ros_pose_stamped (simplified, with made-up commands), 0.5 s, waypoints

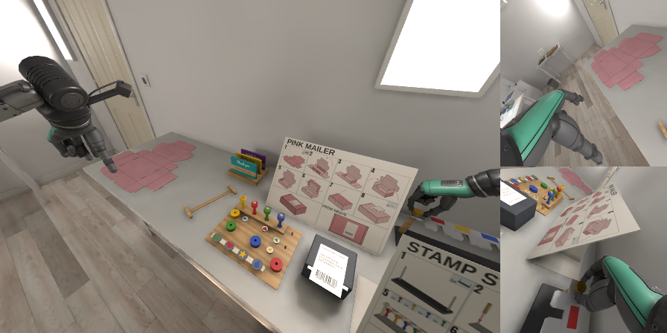R 561 -471 128, 0 0 -100, 58 82 0, 8, tips 15 33 124, 15 67 125, 7 44 72, -10 40 64, -21 39 58. L 427 452 327, 1 0 -100, -42 -91 -1, 96, tips 15 12 123, 24 -106 124, 6 -107 125, -10 -40 66, -21 -39 59. Base. Head 9 31. Camera 121 13 570, 80 13 -58, 15 -99 -1
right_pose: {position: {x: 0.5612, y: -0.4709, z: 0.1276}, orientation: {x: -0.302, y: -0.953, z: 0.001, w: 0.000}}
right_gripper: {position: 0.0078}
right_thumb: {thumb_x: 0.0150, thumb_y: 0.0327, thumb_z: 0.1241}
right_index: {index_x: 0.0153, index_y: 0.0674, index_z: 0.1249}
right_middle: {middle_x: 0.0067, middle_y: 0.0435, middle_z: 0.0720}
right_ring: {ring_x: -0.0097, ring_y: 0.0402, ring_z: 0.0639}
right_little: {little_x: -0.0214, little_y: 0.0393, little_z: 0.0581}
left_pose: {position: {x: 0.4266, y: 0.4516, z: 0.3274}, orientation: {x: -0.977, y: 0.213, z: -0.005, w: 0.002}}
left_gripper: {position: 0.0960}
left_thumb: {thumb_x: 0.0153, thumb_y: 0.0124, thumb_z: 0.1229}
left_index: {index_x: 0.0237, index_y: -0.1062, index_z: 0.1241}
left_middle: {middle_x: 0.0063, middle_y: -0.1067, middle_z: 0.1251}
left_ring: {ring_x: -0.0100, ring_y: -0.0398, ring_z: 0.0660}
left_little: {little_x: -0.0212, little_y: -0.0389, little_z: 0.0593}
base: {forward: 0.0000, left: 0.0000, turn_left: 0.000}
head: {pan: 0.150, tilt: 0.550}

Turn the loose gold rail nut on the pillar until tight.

right_pose: {position: {x: 0.5618, y: -0.4706, z: 0.1271}, orientation: {x: -0.464, y: -0.886, z: -0.004, w: 0.000}}
right_gripper: {position: 0.0000}
right_thumb: {thumb_x: 0.0168, thumb_y: 0.0474, thumb_z: 0.1195}
right_index: {index_x: 0.0171, index_y: 0.0534, index_z: 0.1212}
right_middle: {middle_x: 0.0068, middle_y: 0.0435, middle_z: 0.0662}
right_ring: {ring_x: -0.0096, ring_y: 0.0400, ring_z: 0.0583}
right_little: {little_x: -0.0208, little_y: 0.0393, little_z: 0.0546}
left_pose: {position: {x: 0.4268, y: 0.4516, z: 0.3275}, orientation: {x: -0.977, y: 0.213, z: -0.005, w: 0.002}}
left_thumb: {thumb_x: 0.0162, thumb_y: 0.0123, thumb_z: 0.1228}
left_index: {index_x: 0.0238, index_y: -0.1062, index_z: 0.1242}
left_middle: {middle_x: 0.0055, middle_y: -0.1063, middle_z: 0.1250}
left_ring: {ring_x: -0.0100, ring_y: -0.0399, ring_z: 0.0661}
left_little: {little_x: -0.0210, little_y: -0.0389, little_z: 0.0593}
head: {pan: 0.148, tilt: 0.550}
